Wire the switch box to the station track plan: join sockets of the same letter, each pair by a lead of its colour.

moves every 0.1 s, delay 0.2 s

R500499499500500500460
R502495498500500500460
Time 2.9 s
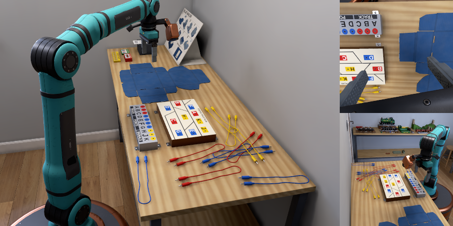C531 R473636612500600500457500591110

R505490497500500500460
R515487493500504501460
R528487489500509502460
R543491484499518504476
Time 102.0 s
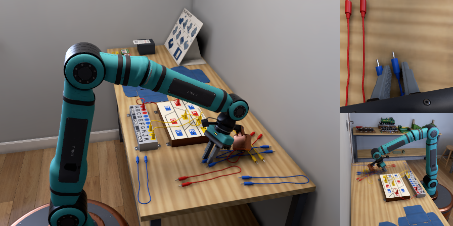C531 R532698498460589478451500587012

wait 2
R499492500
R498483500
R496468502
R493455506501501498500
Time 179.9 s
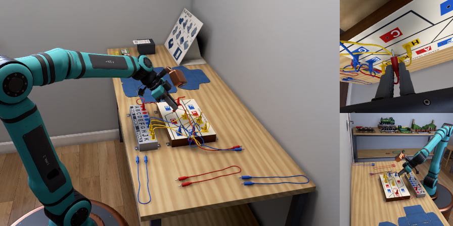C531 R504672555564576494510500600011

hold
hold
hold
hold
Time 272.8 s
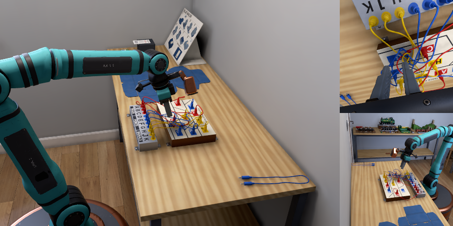C531 R498667531522597504483499599022

R569506442496503519500
R570507443496503519500
R570509444496503519500
R571510445496503519500
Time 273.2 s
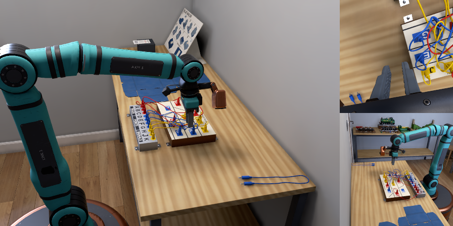C531 R518668513502600501486499599022

R572511447497503519500
R573512449497502519500
R572514451497502518500
R570516455497502518500
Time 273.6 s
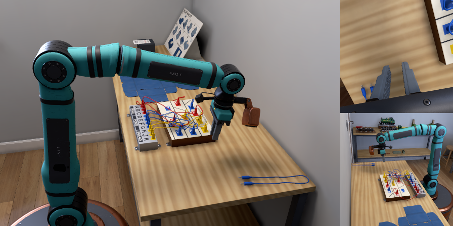C531 R540671496482598499489499599022

R564517461497502516500
R556518467498502514500
R543518475498501510500
R530517482
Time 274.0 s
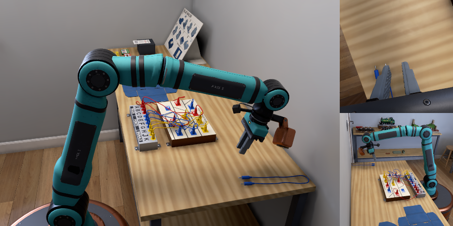C531 R562675482463593498491499600022

R517512490
R508508495
hold
R500501500500500500500
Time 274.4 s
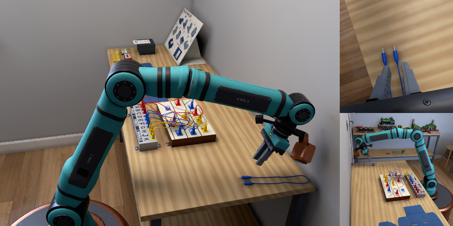C531 R573681475455589497492500600022

hold
hold
hold
hold
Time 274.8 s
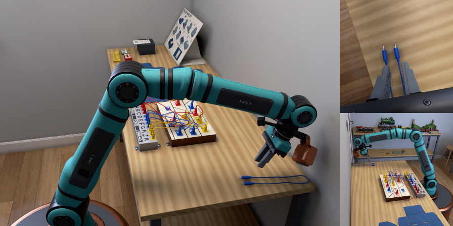C531 R574682474455589497492500600022

hold
R498498502
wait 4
R495507500500501500500
R491515499
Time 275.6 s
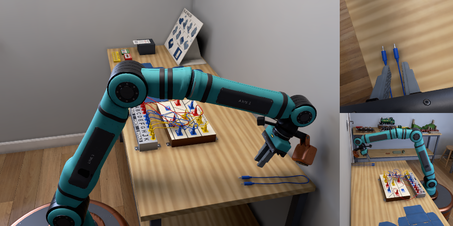C531 R574682475455589497492500600022

R487525499500502500500
R484531499500502500500
R483532499
R483530499
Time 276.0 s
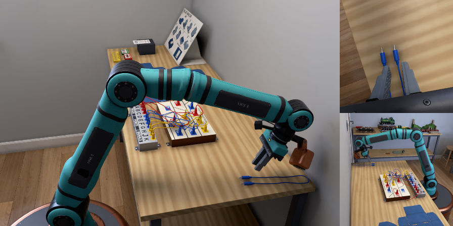C531 R571687474455589497494500600022

R486523499
R490516500
R494509500
hold
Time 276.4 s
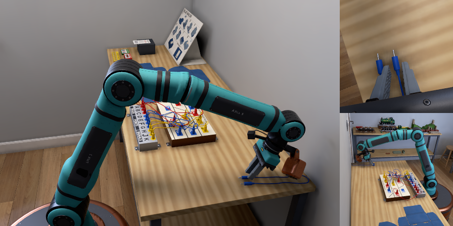C531 R567696474455589498495500600022

hold
R498499500500500500478
hold
hold
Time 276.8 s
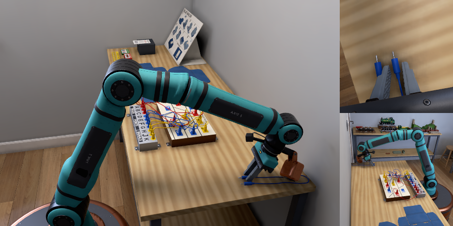C531 R566698474455589498495500600022

R499499501
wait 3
R498491501
R497482502
R492467509
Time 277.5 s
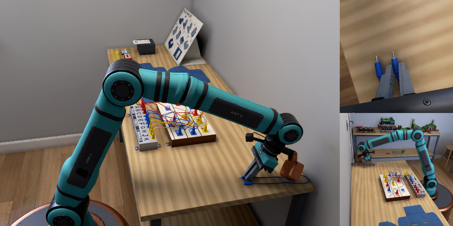C531 R566698474455589498495500600011

R486455517500500499500
R477447532500500496500
R468445545500499492500
R460450557501497488500
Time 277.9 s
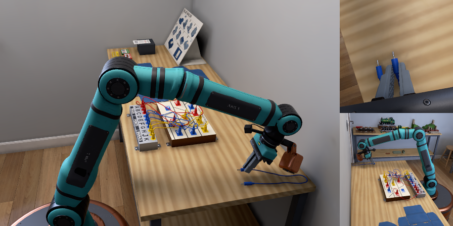C531 R564689477455589498495500600011

R455456564501496484500
R452464568502496482500
R451469570503496480500
R450475572504495479500
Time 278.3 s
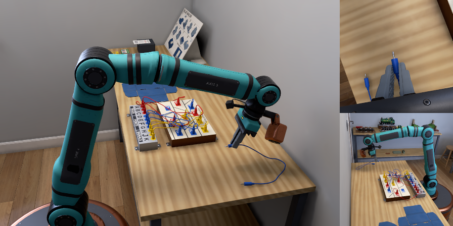C531 R553674494467594496492501600011

R449479573504494478500
R448482573504494477500
R448485574505494477500
R448488574506495477500
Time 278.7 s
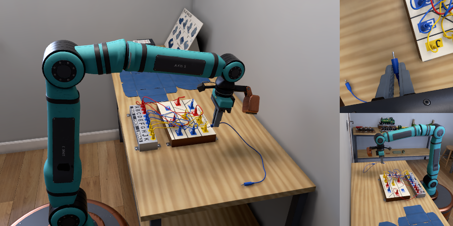C531 R538666516489599497486501599011

R449491574506494476500
R449494574507494476500
R449497574507494476500
R450501575508494475500
